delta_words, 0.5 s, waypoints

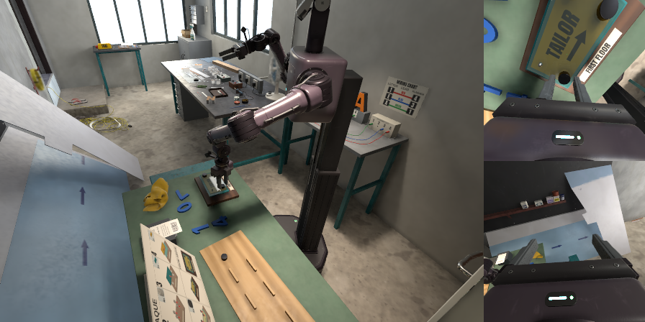R -96 290 1405, -93 29 -21, -22 2 98, 110. L -81 802 956, 0 100 0, 66 0 76, 36. Base. Camera 878, 1 57 82, 100 -2 0

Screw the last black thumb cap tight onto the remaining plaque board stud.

R near 1 tipaway 0 L right 4 up 25 near 67 ccw 15 open 3 B500500500
